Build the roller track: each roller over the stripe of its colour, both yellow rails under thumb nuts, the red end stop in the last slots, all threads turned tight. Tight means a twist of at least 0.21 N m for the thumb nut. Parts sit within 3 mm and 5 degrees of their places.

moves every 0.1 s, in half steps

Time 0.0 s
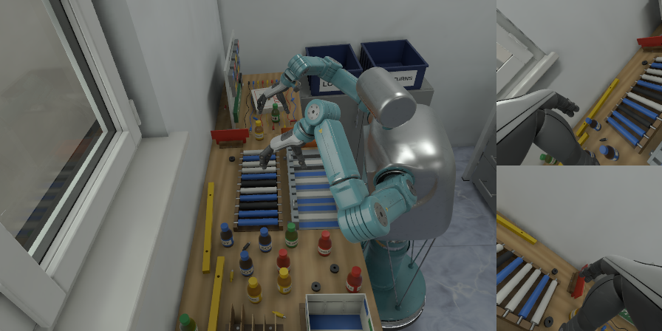C541 R508689555500600500402500520096t515488623i521606624m504606625e573671603 L510666442500600500598500480096t515512623i521394624m504394625e551656376

hold
R500496500 L502496500
R502484500e493502495 L502486500e489500505
R504470500e491496491 L504472500e481494508
R502458500500500502500e495484489 L504460500e483482510
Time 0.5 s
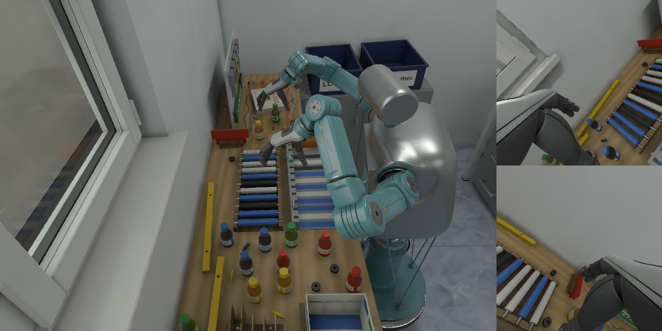C541 R508686555500600500402500520096t515488623i521606624m504606625e572671602 L511663442500600500598500480096t515512623i521394624m504394625e549655377

R502450500e496476486 L502450500500500502500e487472513
R502452500e496474486 L500450500e489472513
R500462500e499474488 L500460500e495472509
R500464500e501472490 L500464500e497472506
R500460500e501470490 L500462500e497470506
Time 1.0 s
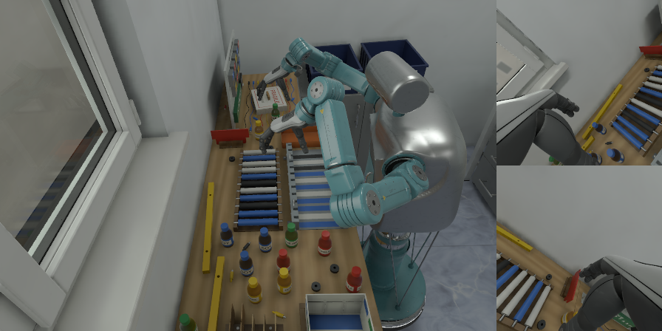C541 R508672555499600500402499520096t515488623i521606624m504606625e571664599 L511650442499600500598501480096t515512623i521394624m504394625e547648380

R500458500e503466490 L500460500e499466506
R498456500e503464490 L500456500e499464508
R500462500e503468490 L498460500e499466508
R500462500e501468490 L498460500e497468508
R498462500e501468490 L498460500e499468506
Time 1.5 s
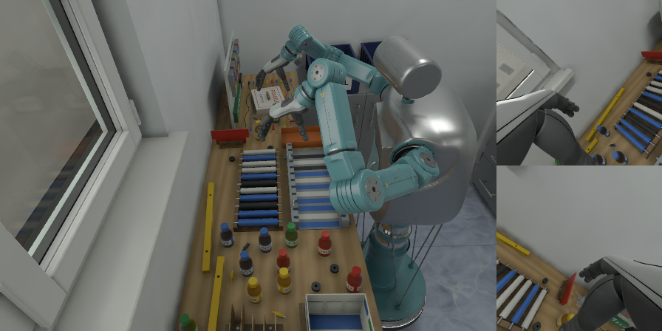C541 R508661555499600500402499520096t515488623i521606624m504606625e572655596 L511638442499600500598501480096t515512623i521394624m504394625e547639382

R498462500e501468490 L500462500e499468508
R500466500e499472490 L498466500e497472508
R500466500e499476488 L498466500e495474511
R498466500e497476488 L498466500500500498500e493476511
R498474500500500498500e497482488 L498474500e493480509
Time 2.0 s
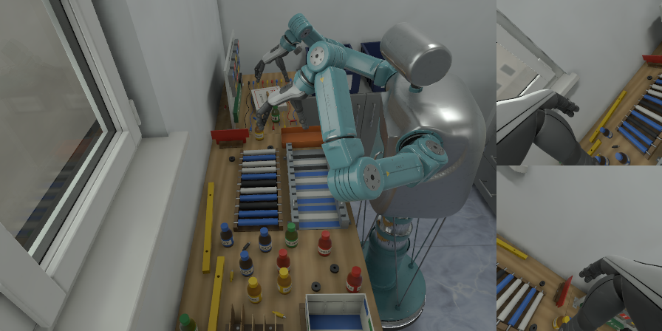C541 R508652555499600500402499520096t515488623i521606624m504606625e572648594 L511629442500600500598500480096t515512623i521394624m504394625e546631385

R498486500e497492490 L498486500e493490505
Re497502494 L498496500
hold
hold
hold
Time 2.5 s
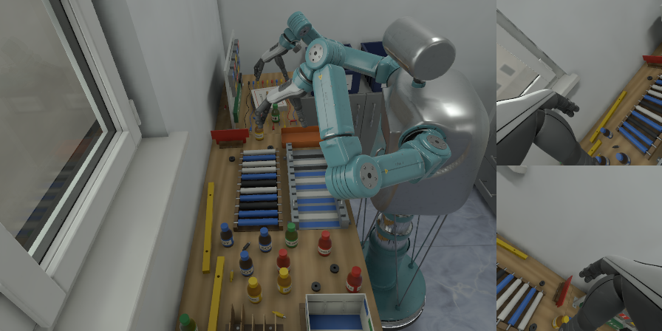C541 R508651555500600500402500520096t515488623i521606624m504606625e571647592 L510628442500600500598500480096t515512623i521394624m504394625e545630385

R500498500
B502496503
B508486513
B516473525
B522462535
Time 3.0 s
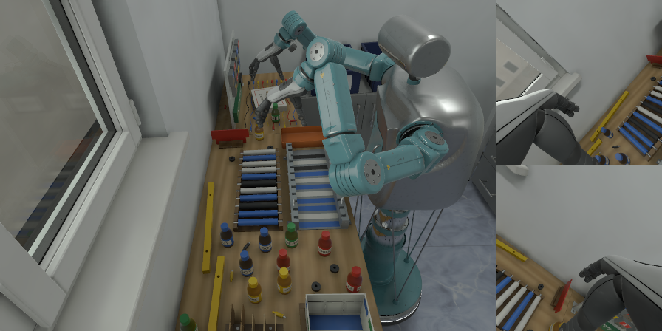C541 R501651557500600500401500515096t515488623i521606624m504606625e565647596 L510628444500600500599500485096t515512623i521394624m504394625e546630389

B526457539
B525457539
B521464533
B514476523
B506490510
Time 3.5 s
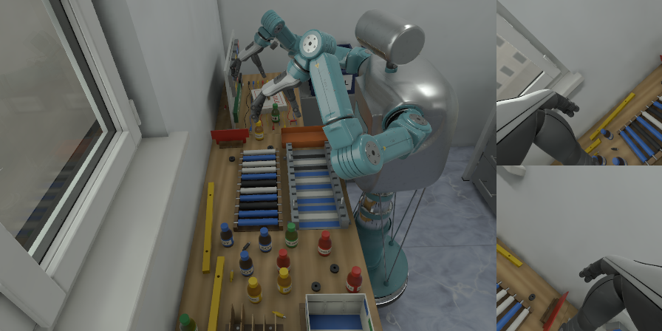C541 R485651563500600500400500503096t515488623i521606624m504606625e542647609 L507628452500600500600500497096t515512623i521394624m504394625e551630401

hold
hold
hold
hold
hold
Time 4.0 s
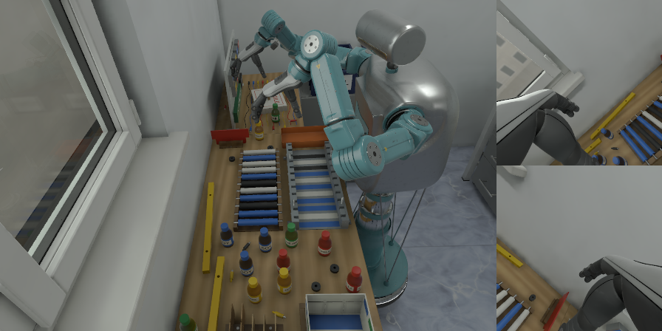C541 R485651562500600500400500503096t515488623i521606624m504606625e542647609 L507628451500600500600500497096t515512623i521394624m504394625e551630401

hold
hold
hold
hold
hold
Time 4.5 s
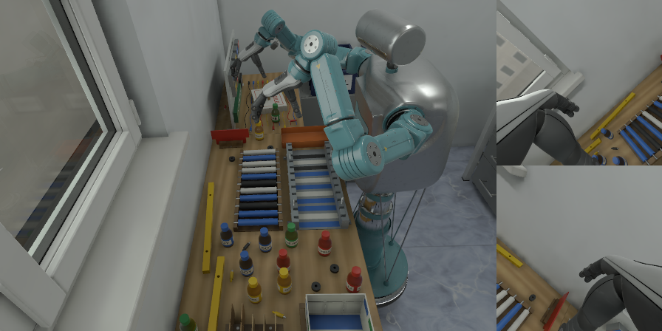C541 R485651562500600500400500503096t515488623i521606624m504606625e542647609 L507628451500600500600500497096t515512623i521394624m504394625e551630401

Li498500500m500512501
Li496500500m500543488
Li495500500m501558464
Lm502542455
Li498500500m502519466
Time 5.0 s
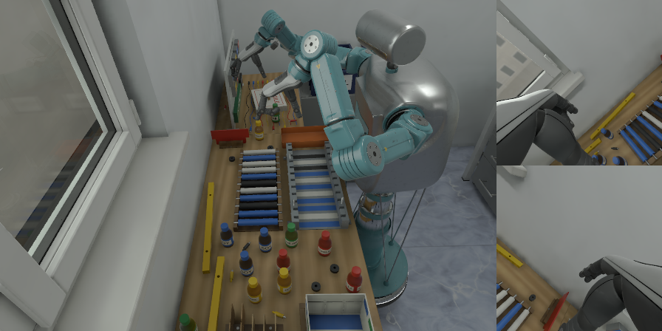C541 R485651562500600500400500503096t515488623i521606624m504606625e542647609 L507628451500600500600500497073t515512623i516395624m505452592e551630401

Lm501504486
Lm500502493
Lm500501495
Rm500499500
Ri498500500m500488501 Lm500500499
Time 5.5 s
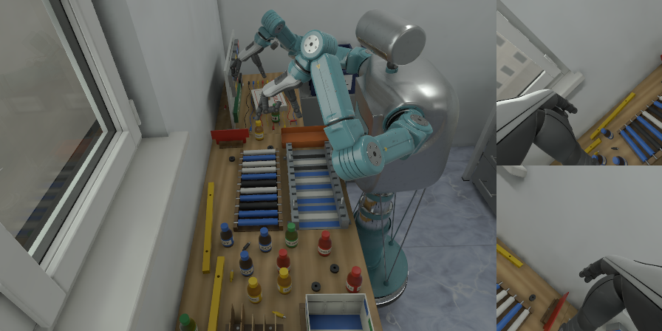C541 R485651562500600500400500503096t515488623i521606624m504605625e542647609 L507628451500600500600500497072t515512623i516394624m506457574e551630401

Ri496500500m500457488
Ri495500500m501442464
Rm502458455
Ri498500500m502481466
Rm501496486
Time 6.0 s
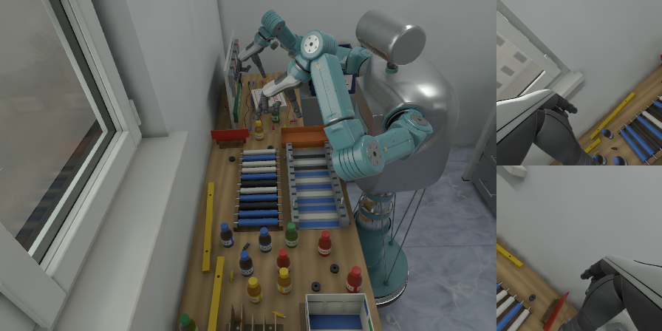C541 R485651562500600500400500503072t515488623i516605624m506544580e542647609 L507628451500600500600500497072t515512623i516394624m506457575e551630401

Rm500498493
Rm500500495
R500506500500496500500t500505501i500495501 L498506504500502500500t500495501i500504501
R502520500500490500500t500510501i500490501e510504517 L497518512500508500500t500490502i500510502e507504491
R502536500500482500500t500512501i500488501e517510528 L493538523500516500500t500488501i500512501e514504484
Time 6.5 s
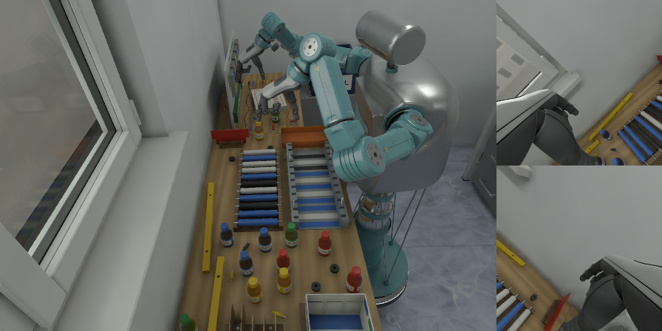C541 R485654562500600500400500498060t515495624i516597625m506544574e543648611 L507631453500600500600500493061t515505625i516402626m506457575e551630401

R504552500500472500500t500513500i500487500e520528532 L488560538500526500500t500487500i500513500e512514483
R504564498500466500500t500512500i500487500 L485576548500532500500t500490500i500511500e501530488
R502568498500464500500t500512500i500487500 L484584554500536500500t500489500i500512500e489542495
R502566498498464500500t500513500i500487500 L484586554502538500500t500488500i500512500e486546500
R504564498498466500500t500512500i500488500e514528515 L486586554502538500500t500489500i500512500e482552504
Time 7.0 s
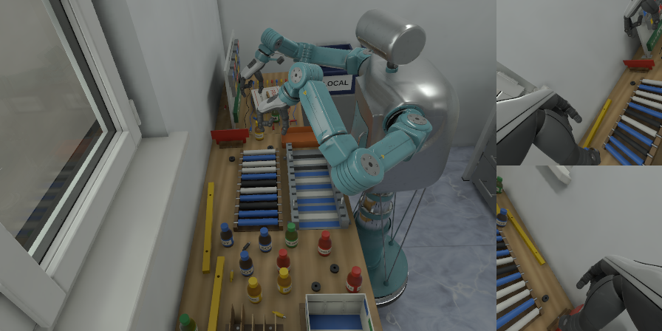C541 R486671561500600500405500467031t515514624i516576625m506544574e548657618 L503652466500600500593500462033t515487625i516422625m506457575e551638398

R506566497500466498500t500510500i500490500e515550512 L486586554500536500500t500490500i500511500e481554510
R504566498500464500500t500508500i500496500e517550510 L484586556500536500500t500491500i500505500
R502568498500464500500t500500499i500498500 L482586554502538500500t500500499
R504566498500466500500t501510498i501487497m500500498 L484586554502538500500t500494498i500510498m500500499
R506568497500466500500t500502500i499499500m500500501 L484586554500536500500t500499500i499502500m500500499
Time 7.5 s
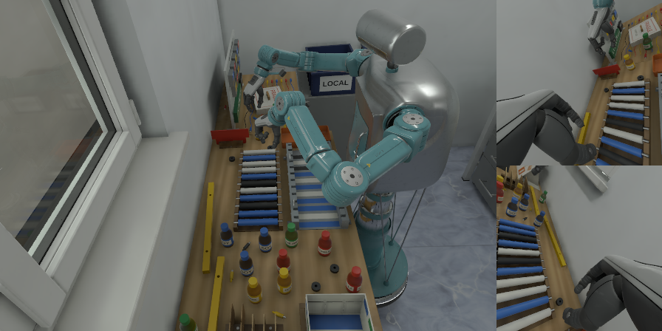C541 R487689560500600500421500439013t516526623i516564624m506544573e552669621 L499675481501600500574499433017t515477624i516434625m506457574e545652402

R504566498498466500500t500509499i500493499m500500499 L484586554500536502500t500497500m501500500
R502566500498464500500t499498501i499505501m500500501 L484586554502536502500t500497500i500503500m500500501
R504566498500464500500 L484586554502536500500t501486497i502515496m500500498
R504566498500466500500 L486586554500538500500t500500501i500501500m499500500
R504566498500466500500 L484584554500538500500t499503501i499493501
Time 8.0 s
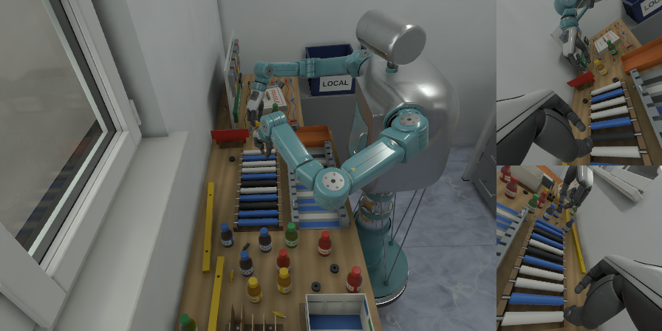C541 R488706560500600500445500417015t515525624i515568625m506544574e555677621 L495698495500600500547500412009t516471624i516438624m506457573e540665411

R504566498500464500500 L484584554500536502500m500500501
R504566498500464500500 L484586554500536502500t500502500
R504566498500464500500 L486586554500538500500
R504566498500464500500 L484586552500538500500e483534564
R504566496500466500500 L486586550500536502500e486532570
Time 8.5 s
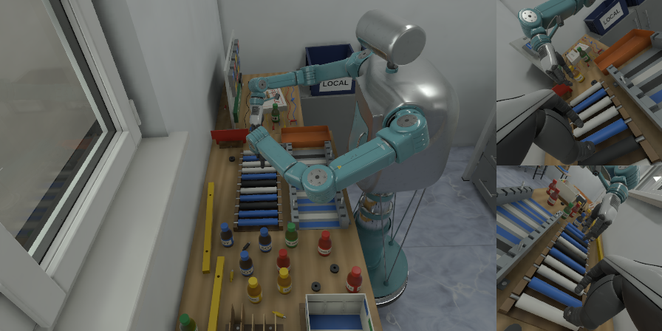C541 R489722559500600500472500404016t515525624i515568625m506544574e555684617 L491719508501600500518500402016t515475624i515431625m506457574e535675427

R504566498500466500500 L485586546500534502500e490534576
R502558498500468502500 L490576539500530502500e496530569
R502548498500476502500 L495558525500518502500
R502530500502486500500 L495534511
R502514500502494500500 L498514502500502500500
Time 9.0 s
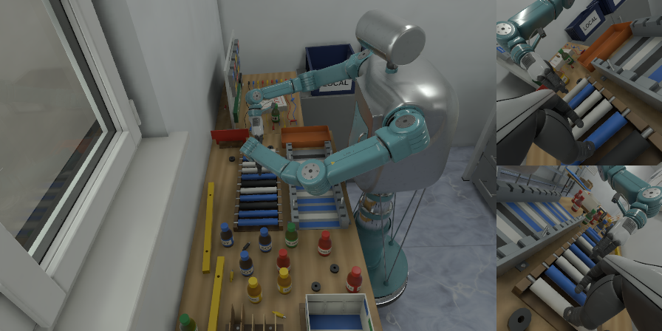C541 R490736559500600500496500400016t515525624i515568625m506544574e552688611 L489736517500600500497500400016t515475624i515431625m506457574e534682442

hold
hold
hold
R494500503 L494502501
R488504503 L488504503500500502500
R490508503
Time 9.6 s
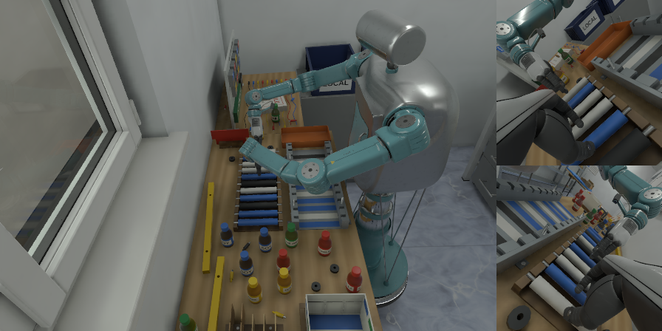C541 R489737559500600500496500400016t515525624i515568625m506544574e552688610 L488737517500600500496500400016t515475624i515431625m506457574e534682444

R496514502 L496502500
R500516500 L498512500
R500520498 L500524500
R500526500 L500532500
R500530500 L500532500
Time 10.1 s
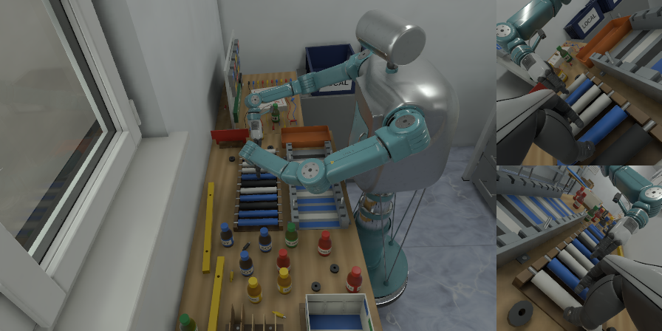C541 R488742559500600500496500400016t515525624i515568625m506544574e552689608 L487742517500600500496500400016t515475624i515431625m506457574e534684445

R500524500 L500526500
R500516500 L500516500
R500508500
hold
Ri500501500
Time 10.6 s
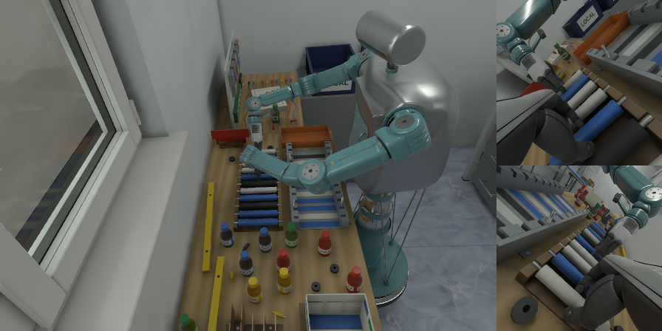C541 R488746559500600500496500400016t515525624i515567625m506544574e552691607 L487745517499600500496500400016t515475624i515432625m506457574e535686447

hold
Rt501504500i500499501 Lt500498500i500502500
Rt501505500i500497501 Lt500496500i500504500
Rt500505500i500496500 Li500504500
Rt500505500i500494500 Lt500496500i500505500
Rt500504499i500494499 Lt500501500i500501500
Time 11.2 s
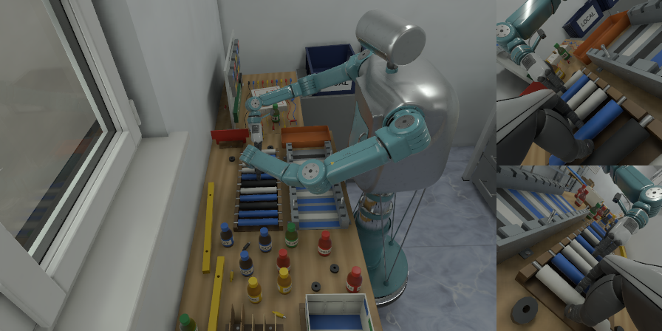C541 R488746559500600500496500400011t515529625i515565626m506544574e552691607 L487745517499600500496500400011t515472624i515435626m506457574e535686447

Rt501512497i502487496m500500497 Lt500493498i501508498m500500499
Rt502519493i503480492 L500502500t501485496i502515495m500500497
Rt502521492i503480492m500500497 Lt502480494i503519493
R500496500t502522493i503480493m500500497 L500498500m500500497
R500484500t502522493m500500497 L500486500t502480493i503519493m500500497
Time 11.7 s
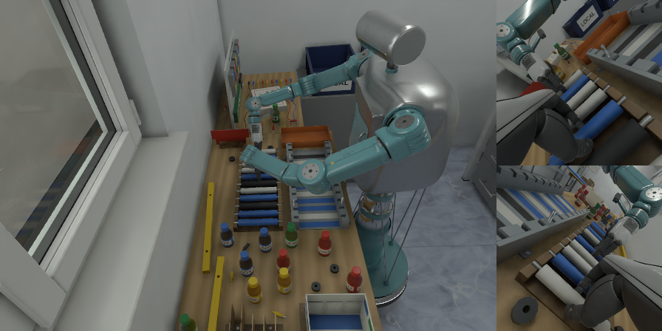C541 R488746559500600500496500400009t515529624i515563625m506544570e552691607 L487745517500600500496500400009t515471624i515437625m506457570e535686447

R502464500m500500497 L502470498m500500497
R514438496m500500497e503476526 L513448490m500500497
R527420493e508472537 L526434483
R549420486m500500497 L549440468m500500497
R570432478 L568456458e516488412
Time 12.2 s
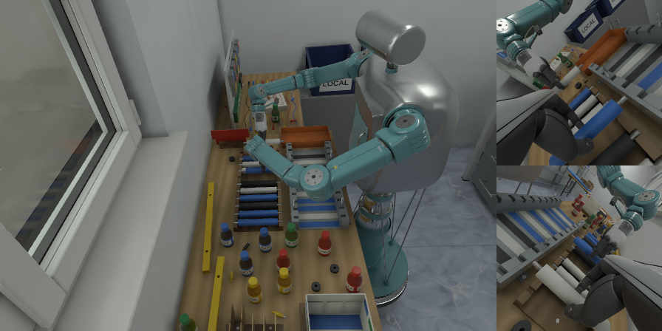C541 R494730558500600500496500400009t515530624i515563625m506544566e554686614 L493733514499600500496500400009t515470624i515437625m506456567e535682435

R586452474m500500497 L577476451m500500497e526492410
R595470471 L581490449500500500500
R599484469 L583498450
R601494468 L583502450m500499499
R601500468 L583502448
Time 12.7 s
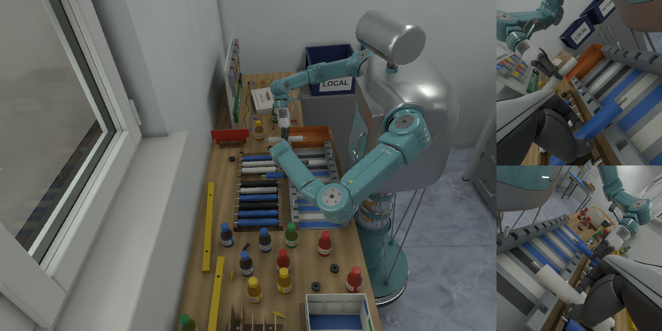C541 R519722550499600501496501400009t515530624i515563625m507544563e565686625 L514730500498600500497500400009t515470624i515437625m507456563e544682413

R601500470 L583500448
R597502471 L583502448
R589510472 L583504450
R566532478 L579510453
R541550487 L570514458
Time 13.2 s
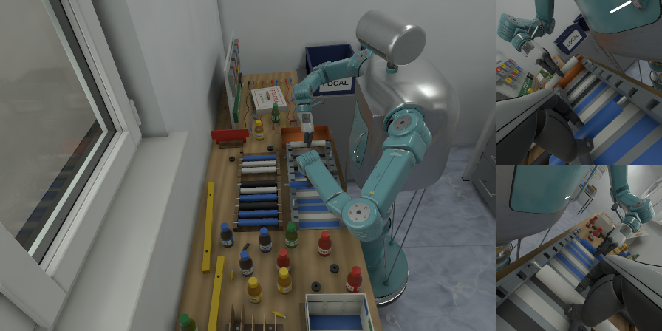C541 R543725542500600500496500400009t515530624i515563625m507544563e573688629 L536731486498600500497500400009t515470624i515437625m507455563e559680396

R518552496 L549516470
R504540500 L528516483
R500522500 L511512493
hold
hold
hold
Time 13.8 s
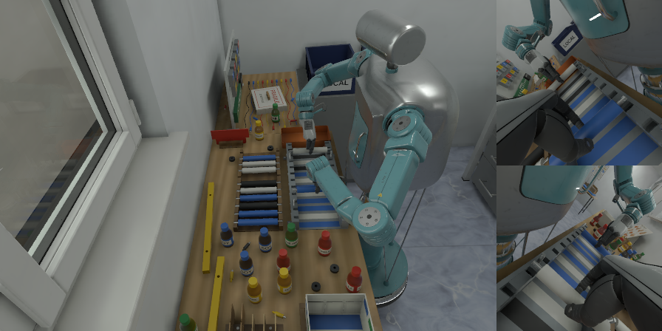C541 R545734542500600500496500400009t515530624i515563625m507544563e576691629 L543734482499600500496500400009t515470624i515437625m507455563e565680391

R500512500 L498512500500502498500
R500526498 L498524500500504498500e494502505
R500532498 L500530500
R500530500500500502500 L500528500
R502524500 L502522500
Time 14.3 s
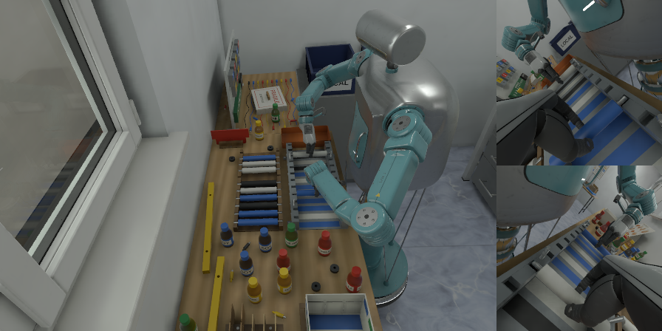C541 R545740542500600500496500400009t515530624i515563625m507544563e578693628 L543740482500600500495500400009t515470624i515437625m507455563e565681392

R500516500 L500514500
R500508500 L500508500
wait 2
Rt501511497i502489497 Lt501490497i502510497
R500500500t501500500i500499500 L500502500t500501500i500501500
Rt500499500i500501500 Li500499500
R500498500t500499500i500502500 L500498500t500501500i500498500
